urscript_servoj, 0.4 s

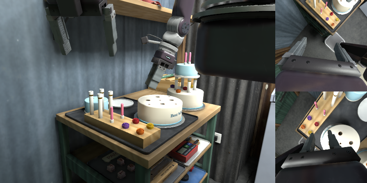R joints -10 16 52 100 -67 -17 -153, 403 -67 180, 25 32 -91, 78 -62 -1, 44. L joints 29 4 24 127 -129 -33 -131, 342 236 312, 23 -35 -91, -83 -55 0, 94. Torso joints 902. Base. Camera -9 472 323, 64 -72 -25, -75 -67 2
servoj([-0.1724, 0.2832, 0.9127, 1.7518, -1.1671, -0.3038, -2.6727]) # right
rq_move(136) # right
servoj([0.5020, 0.0763, 0.4164, 2.2248, -2.2489, -0.5715, -2.2846]) # left
rq_move(0) # left
set_torso([0.902])
set_base([0.000, 0.000, 0.0000])

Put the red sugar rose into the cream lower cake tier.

servoj([-0.3169, 0.4941, 1.0941, 1.3742, -0.9745, -0.2903, -2.7766]) # right
servoj([0.5020, 0.0756, 0.4168, 2.2247, -2.2490, -0.5731, -2.2846]) # left
set_base([0.000, 0.000, 0.0001])
